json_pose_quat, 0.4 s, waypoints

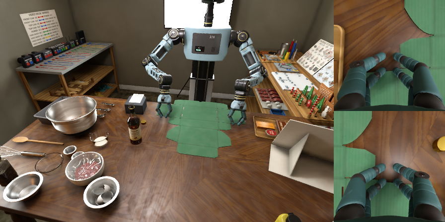R 567 -215 913, 38 3 -92, 7 -100 0, 14, tips 19 -15 131, 19 15 131, -19 17 131, -19 -15 131. L 561 221 913, 38 -2 -93, -3 -100 1, 14, tips 18 15 131, 19 -15 131, -19 -16 132, -19 15 131. Base. Camera 1476 -8 1581, -81 -17 -56, -20 98 -1
{"right": {"position": [0.567, -0.215, 0.913], "rotation": [0.008, -0.980, -0.036, -0.196], "gripper": 0.014, "thumb": [0.019, -0.015, 0.131], "index": [0.019, 0.015, 0.131], "middle": [-0.019, 0.017, 0.131], "ring": [-0.019, -0.015, 0.131]}, "left": {"position": [0.561, 0.221, 0.913], "rotation": [0.006, 0.981, -0.014, 0.193], "gripper": 0.014, "thumb": [0.018, 0.015, 0.131], "index": [0.019, -0.015, 0.131], "middle": [-0.019, -0.016, 0.132], "ring": [-0.019, 0.015, 0.131]}, "base": [0.000, 0.000, 0.000]}

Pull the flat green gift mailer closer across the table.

{"right": {"position": [0.530, -0.217, 0.910], "rotation": [0.006, -0.981, -0.026, -0.190], "thumb": [0.019, -0.015, 0.132], "index": [0.019, 0.015, 0.132], "middle": [-0.019, 0.016, 0.131], "ring": [-0.019, -0.016, 0.131]}, "left": {"position": [0.533, 0.220, 0.911], "rotation": [0.012, 0.981, -0.022, 0.190], "gripper": 0.013, "thumb": [0.018, 0.015, 0.132], "ring": [-0.019, 0.014, 0.131]}}
